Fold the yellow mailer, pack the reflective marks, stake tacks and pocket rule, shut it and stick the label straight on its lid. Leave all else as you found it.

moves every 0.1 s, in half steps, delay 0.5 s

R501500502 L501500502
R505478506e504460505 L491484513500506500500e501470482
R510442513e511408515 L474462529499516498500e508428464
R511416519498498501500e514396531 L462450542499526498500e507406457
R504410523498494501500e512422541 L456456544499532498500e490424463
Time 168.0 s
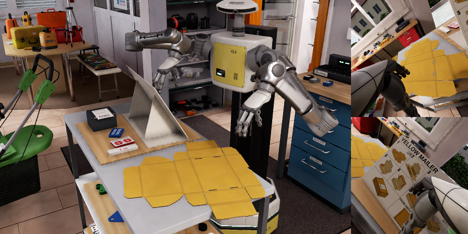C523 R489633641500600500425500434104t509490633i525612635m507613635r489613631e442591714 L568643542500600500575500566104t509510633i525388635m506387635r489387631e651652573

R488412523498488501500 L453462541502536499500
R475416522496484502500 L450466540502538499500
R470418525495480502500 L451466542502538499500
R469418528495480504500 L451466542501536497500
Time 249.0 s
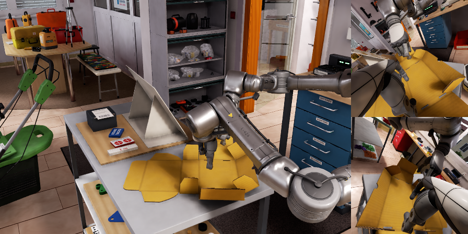C523 R544651529494600503456500410023t515523622i517578624m507547580r489544571e615620612 L526650491507600500490501400032t514483624i517416625m507453580r489457572e577622408

R496520486500514504500 L469516490501498506500t501493500i501505500
R496520486500512504500t499494505i500506505 L469516490500498504500t501496500i501505500
R496522486501512502500t499496503i500501501 L474514492500498504500t501495500i500504500
R497522488501512502500t499497503i500503504 L485508496t500495499i500506498m500500499r500500499
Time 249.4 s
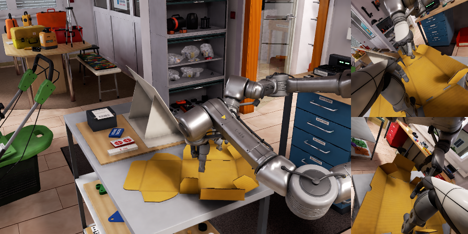C523 R541654526493600504448500415027t515520623i516581624m507547580r489544571e614623610 L519652489505600500491500400026t515480622i517421624m507453580r489457572e576622410

R497520488502512504500i500500501e494514487 Lt501489497i501511496m500500497r500500497
R498520486502514504500t499496503i500505504 Lt500499500i500501500m500500501r500500499
R496522486500514504500t499498502i500501500 Li499497502m500500501r500500501
R497522488499512503500t499496503i500504503 Li499494502
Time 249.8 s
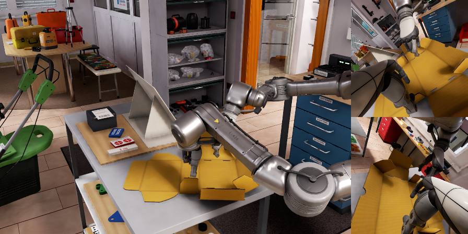C523 R540659523491599505440499420034t514516625i516586627m507547580r489544571e613627607 L511655487502600500494500400016t516472622i518427624m507453580r489457572e576622412

R497522488501512502500t500499502i500500501
R496520486502512504500t499497503i500504504
R497520488502512504500t499496502i500506503
R500512491501508502500t498492502i500509503
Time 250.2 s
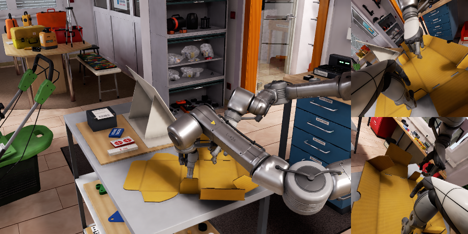C523 R538663520490599507432498426039t513513629i516589630m507547580r489544571e612630605 L509657486500600500494500400004t517465621i519435621m507453578r489457570e575622414

Rt498490501i500510501
Rt498488500i500510500
Rt498489499i500510499
Rt499492499
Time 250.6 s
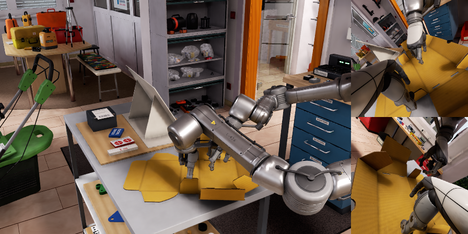C523 R537668518489599508426497433044t512509632i516592633m507547580r489544571e612635601 L509657486500600500494500400011t516469622i518430623m507453580r489457572e575622413

hold
R503498501
R501496502i500502499 L504496500
hold
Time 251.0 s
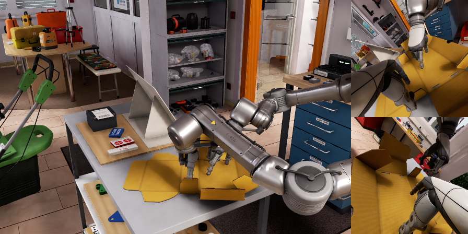C523 R537670517489599509423497436062t510498634i516605636m507547580r489544571e612637600 L509657486500600500494500400011t516469622i518430623m507453580r489457572e575622413

R503498501
hold
hold
R490508502500496500500 L497522497500494500500
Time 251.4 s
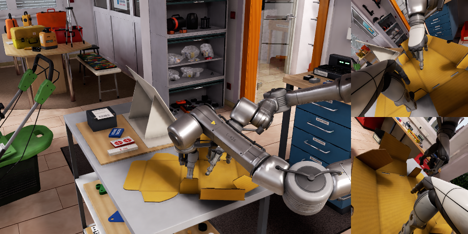C523 R537670517489599509424497436072t509490633i516610635m507547580r489544571e612637600 L509657486500600500494500400011t516469622i518430623m507453580r489457572e575622413

R481520502500492500500 L490544493500492500500t501495499i501505499m500500499r500500499
R485530500 L492548493500494500500t500499500i500501500m500500501r501500500
R496532500 L498536496t500496500i500504500m500500501r501500500e502512505
R503524501 L504520500t500496501i500504501r500500501
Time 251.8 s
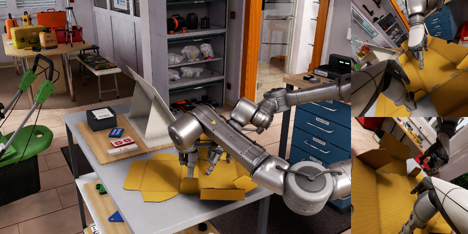C523 R537670517489599509424497436071t509490633i516608636m507547580r489544571e612637600 L509657486500600500494500400011t516469622i518430623m507453580r489457572e575622413

R503528503i501506498 Lr499500500
R503528503i501507498 Lt500496499i500503499m500499499
Rt501503501i502508498 Lt501489496i502510495m500500497r500500497
Ri502508497 Lt500499500i500501500m500499500r501500500
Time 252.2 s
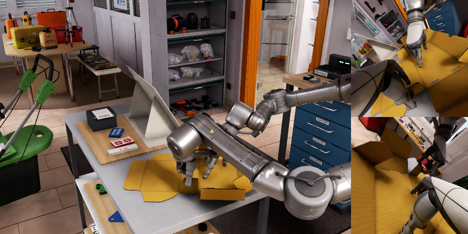C523 R534674517488599508426497433072t509488632i516607636m507547580r489544571e612638599 L508665485501600500498500400008t517466622i518432623m507453580r490457571e576625413

Rt501504501i503508497 Lt500500501m500500501r500500501
R503528503496500500500 Lt499501501i499498502r500500501
Ri503509497 Lt500494498i501506498m500500499r500500498
Ri503510497 Lt501489496i502511495m500500497r500500497
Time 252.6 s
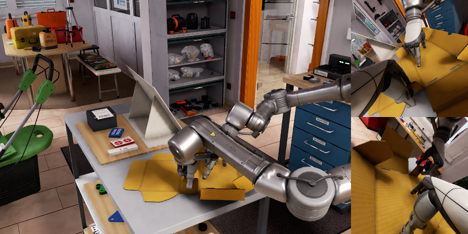C523 R534674517488599510426498432073t508488632i515608635m507547580r489544571e611638598 L508666485500600500498500400001t518462622i519436623m507453580r489457571e577626413

Rt501505502 Lt501487495i502513494m500500496r500500497
Ri504510497 Lt502480490i504519488m500500497r500500497
Rt501506502i504510497 L503498501501500502500t503475487i506523484m500500497r500500497
L513492505501500506500t502475487i505523484m500500497r500500497
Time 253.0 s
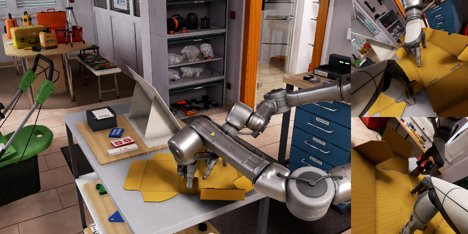C523 R534674517489599510426498432074t509488632i515609635m507547580r489544571e611638598 L508666485500600500498500400000t518460622i519437624m507453579r489457571e576626413

L527486507499500512500t503475486i506524483m500500497r500500497
L539486504500500515500t503475486m500500497r500499497
Rt501507502 L543492502500500515500t503475486m500500497r500499497
Ri502506498 L544496500502500514500t503474486m500500497
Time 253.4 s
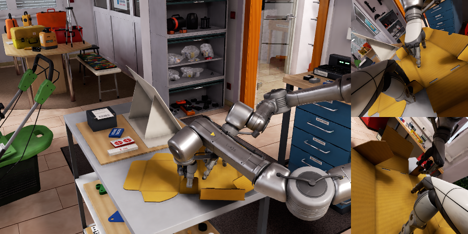C523 R534674517489599510426498432075t509489633i516613634m507547580r489544571e611638598 L508666485500600500498500400000t519455621i519441622m507453575r489457567e576626414

L545502502501502513500t503474486m500499497r500499498
Rt501508502i500505498 L545508502501502513500t503474486
Rt501509502 L543516502500502513500t503474486r500499499
L540522501500502513500t503474486r500498499
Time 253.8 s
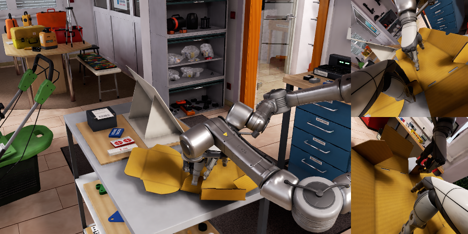C523 R534674517489599510426498432076t509488632i518614634m507547580r489544571e611638598 L513664486491600500499500400000t519455621i519442623m507453572r489456563e579629407

Rt501510503 L536528501501502513500t503474486
Ri499504499 L530532504501500511500t503474486
Rt501511503i499503499 L524532504501500506500t503474486
Rt501510502 L515528504501502502500t503474486
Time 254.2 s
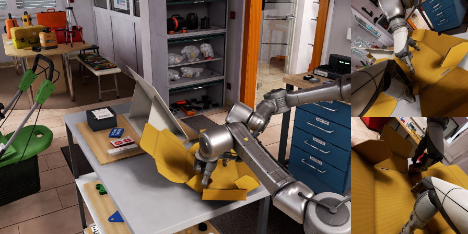C523 R534674517489599510427498432076t508488632i518614634m507547580r489544571e611638599 L520664485479598500499500400000t519455621i519442623m507452568r489455561e583633398

L505526502t503474485
Ri499502499 Lt503473485
Rt501509502 Lt503473485
Rt501508502 Lt503473486
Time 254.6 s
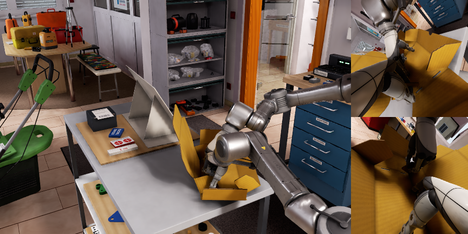C523 R534674517489599510427499432076t509488633i517614634m507547580r489544571e611638598 L526668485469595500499500400000t519456621i519442623m507452567r489453560e588639392

Rt501507502i500501500 Lt503473486
Rt501507501 Lt503473486
Rt501506501 Lt503473486
R500522504i500501500 L501518502499500498500t503473486
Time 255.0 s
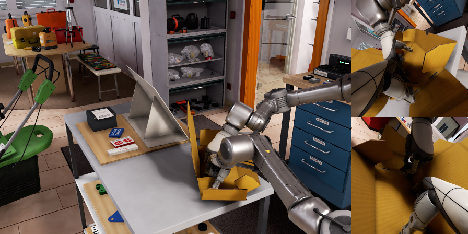C523 R534674517489599510427499432076t509488632i516614634m507547580r489544571e611637598 L528669485468595501499500400000t519456621i520442622m508451566r489453560e589641391

R500498504 L503518501500500504500t503473485
R502472505495502502500t501509503i500497501 L505518502501500511500t503473485
R508460507495494502500i500496501 L509516500500498513500t503473486
R518460511497486499500t501503502i500494502 L510514498500498513500t503473486
R521468517499482498500t500500499 L506512499500500509500t503473486
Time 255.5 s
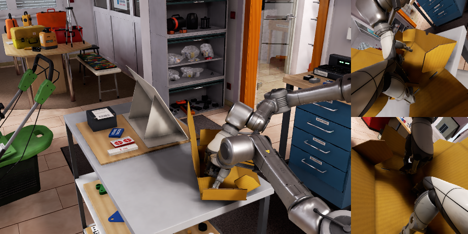C523 R534674517489599510427499432076t509488632i516613634m507547580r489544571e611637598 L528669485467595501499500400000t519456621i520442622m508451566r489453560e589641391

R521470517498482496500i500496501 L504508500t503473485
R520472515498482496500t500501499i500496500 Lt503474485
R520472515498480496500t500507501i500491501m500500499 Lt503474485
R519472518498480496500t500502500i499501499m499500500 Lt503474485
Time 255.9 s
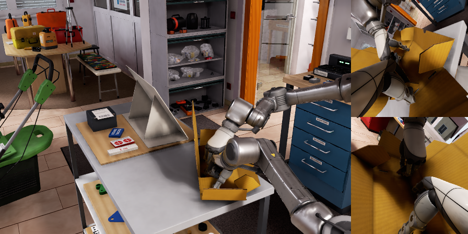C523 R535670518489599508428498430068t509495634i516612634m507547580r489544571e611635600 L528670485460592500500500400000t519456621i520442622m507451566r489453560e591643389

R517472519498480496500t501504500i500499500 Lt503473485
R517472519500480496500i500498499m500500501 Lt503473485
R515472519500482496500t500504500 Lt503473485
R515472519499482494500t501504500i500496500 Lt503474485
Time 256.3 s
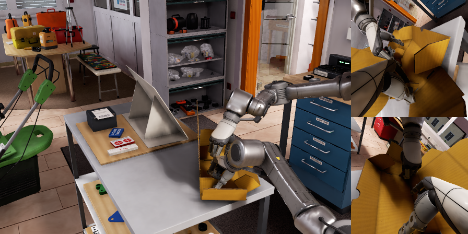C523 R539664521490599506438498422064t510496634i517606636m507547580r489544571e613629606 L528670485456590499501500400000t519456621i520442622m507451566r489453560e593645388

R515472519498482495500t501504500i500495500 Lt503474485
R515472519498480496500t501504500i500494500 Lt503473485
R515478519500480496500t501504499i500495499 Lt503473485
R516480521500482496500t501504497i500495496 Lt503473485
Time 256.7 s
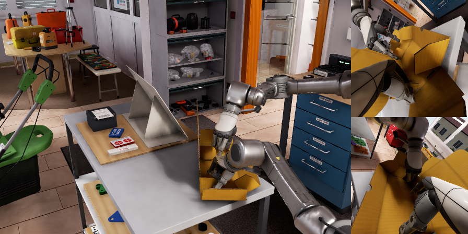C523 R542658525491600504450499413057t510501634i516602636m506547580r489544571e615624610 L528670485456590499500500400000t519456621i520442622m507451566r489453560e593645388

R519486522500482496500t501505496i500495495 Lt503473485
R522492523500480496500t501504495i500496495 Lt503473485
R522496523498480496500t500510499i500492499m500500498r500500499 Lt503473485
R523502522498482496500t502521497i502481497m500500497r500500497 Lt503473485
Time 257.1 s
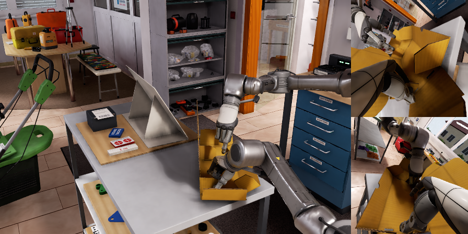C523 R546652528494600502463500407049t511505634i516596635m507547580r489544571e616619613 L528670485456590499500500400000t519456621i520442622m507452566r489453560e593645388

R526506523500482496500t501501497i500499497m499500500r500500501 Lt503473485
R526508523500480496500t500497495i499503495m500500501 Lt503473485
R523506522500482496500i499507495m500500502r500500502 Lt503473485
R516504515500490496500t500499496 Lt503473485
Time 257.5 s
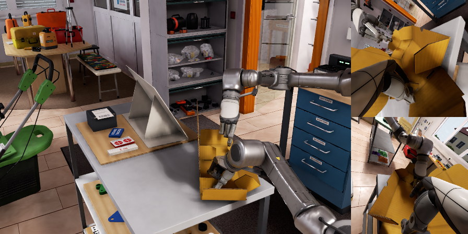C523 R549649533496600501477500403040t513512630i517589630m507547580r489544571e618616615 L528670485456590499500500400000t519456621i520442622m507451566r489453560e593645388

R507502506499496498500t500505500i501494499m500500499r500500499 L503506501t503473485
R502500499t501513499i502488498m500500496r500500497 Lt503473485
Rt500500499i499501500m500500501r500500501 Lt503473485
Ri499503500m500500502r500500501 Lt503473485
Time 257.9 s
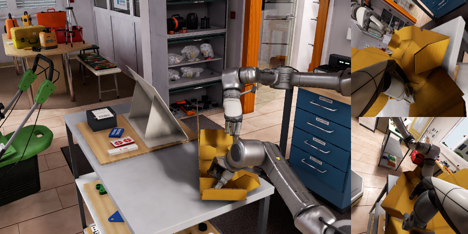C523 R554650538498600500491500400029t514519626i517582627m506547579r489543571e620616618 L528670485456590499500500400000t519456621i520442622m507451566r489453560e593645388

R502502499t499495499 Lt503473485
R503504501t500498499i500498500 Lt503473485
R503504501t500503500 Lt503473485
R501504502t500504499i500496499m500500499 Lt503473485
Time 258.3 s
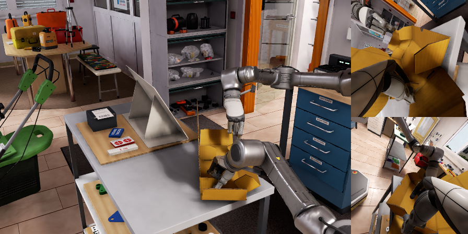C523 R556651540500600500496500400024t515522624i517578624m507547579r489544570e621616619 L528670485456590499501500400000t519456621i520442622m507451566r489453560e593645388

R502504499t501513497i502487496m500500497r500500498 Lt503473485
R502504499t500502500i500497500m500500499r500500501 Lt503473485
R502504499t500503500i500498501m500500501r500500501e497494499 Lt503473485
Rt500502501i499501502r500500501e497494499 Lt503473485
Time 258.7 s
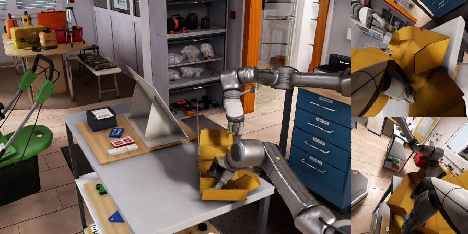C523 R556651540500600500496500400028t515519623i517580624m507547581r489543571e621617618 L528671485455590499501500400000t519456621i520442622m507451566r489453560e593645388

R503502501i500498501 Lt503473485
R503506501t501504500i501496500 Lt503473485
R501518502t501504500i501496500 Lt503473485
R500528500i500496499 Lt503473485
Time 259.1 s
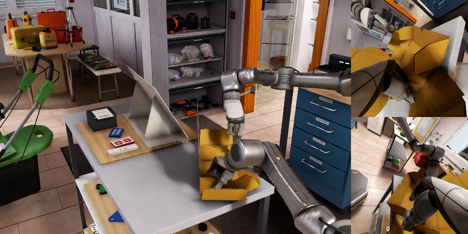C523 R556652540500600500496500400014t516528621i518570621m507547578r489544570e622617619 L528671485455590499501500400000t519456621i520442622m507451566r489453560e593645388

R502534499t501512497i502488495m500500497r500500497 Lt503473485
R502530499t500501500i500498500m500501500r500499500 Lt503473485
R502520499t500502501i500499501m500500501r500500501 Lt503473485
Rt500506499i500495499m499500500r500501500 Lt503473485
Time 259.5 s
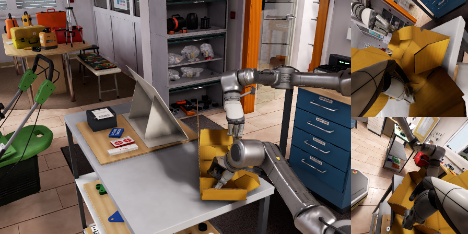C523 R557653540500600500496500400013t516530622i518571624m507547580r489544571e622617619 L528671485455590499501500400000t519456621i520442622m507451566r489453560e593645388

Rt500499501i500500501m500500501r500501500 Lt503473485
Rt500502500i500498500m500501500 Lt503473485
Rt500505499i501495499m500500498r500500498 Lt503473485
Rt500502501i500498501m500500501r500499501 Lt503473485
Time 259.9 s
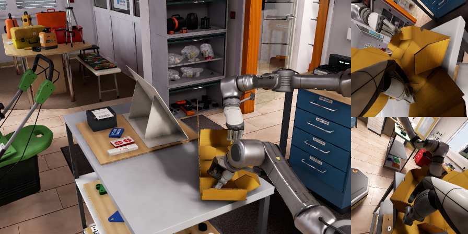C523 R556660540500600500496500400001t518538620i519562621m507547578r489543570e623620619 L528671485455590499501500400000t519456621i520442622m507451566r489453560e593645388

Rt500502500i500498500m500500501r500500501 Lt503473485
Rt500508497i501492496m500500499r500500499 Lt503473485
Rt502521491i504480488m500500496r500500497 Lt503473485
Rt503527486i506475483r500500497 Lt503473485
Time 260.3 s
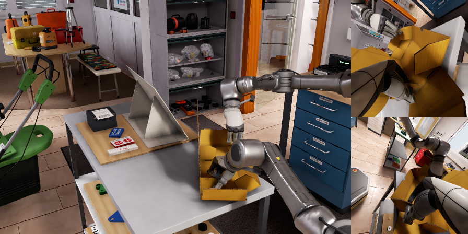C523 R556661540500600500496500400001t518538622i519563623m507547580r489544571e623621619 L528671485455590499501500400000t519456621i520442622m507451566r489453560e593645388

Rt503525487i505477485m500500497r500500497 Lt503473485
Rt503526487i505476484m500500497r500500497 Lt503473485
Rt503526486m500500497r500500497 Lt503473485
R500500500t503526486m500500497r500501497 Lt503473485
